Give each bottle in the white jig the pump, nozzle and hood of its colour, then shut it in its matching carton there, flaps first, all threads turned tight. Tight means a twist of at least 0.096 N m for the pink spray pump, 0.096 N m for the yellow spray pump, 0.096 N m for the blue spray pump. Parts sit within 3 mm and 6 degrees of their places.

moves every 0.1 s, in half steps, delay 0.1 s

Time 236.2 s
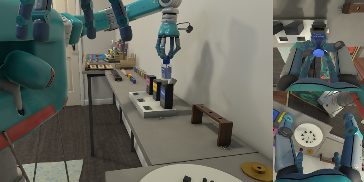C515 R478503326500600500515500599126t500427623i572500623m500572623r428500623e466468256 L531526468500600500584500446018t500514620i513500620m500482622r481500622e470487505

hold
L500496500
hold
L500504500
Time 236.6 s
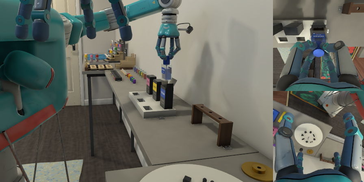C515 R478503326500600501515500599126t500427623i572500623m500572623r428500623e466468256 L531526468500600500584500446018t500514620i513500620m500482622r481500622e470487505

L503516502500498500500
L503522502
L502520501500498500500
L500516500
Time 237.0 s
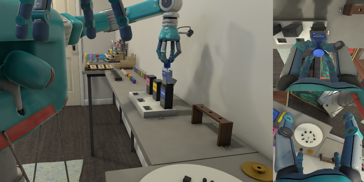C515 R478503326500600501515500599126t500427623i572500623m500572623r428500623e466468256 L531530468500600500584500446018t500514620i513500620m500482622r481500622e471488505

L498516499
L497510500
hold
L499498502
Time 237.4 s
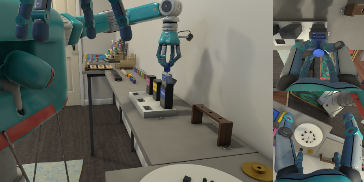C515 R478503326500600501515500599126t500427623i572500623m500572623r428500623e466468256 L531533468500600500585500447018t500514620i513500620m500482622r481500622e470489505

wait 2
L498496499m500543459
L498500499t500475482i463500468m500541463r542500464
L498518499t500478485i467500473m500538468r539500469
L499542502t500480488i469499477m500536473r536499473
L500562503t500482489i471499479m500534475r534499475
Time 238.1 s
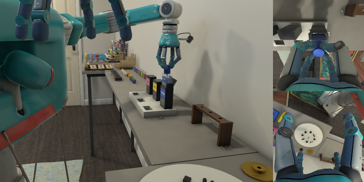C515 R478503325500600501515499599126t500427623i572500623m500572623r428500623e466468256 L532536468500600500585500447019t500514620i513500621m500482622r481500622e470490505

L502568501t500483490i473499481m500532477r532499478
L501562498t500484491i475499483m500530480r530499480
L500548500t500489494i481500489m500523487r523499487
L499526502t500496498i493500497m500508497r509500497
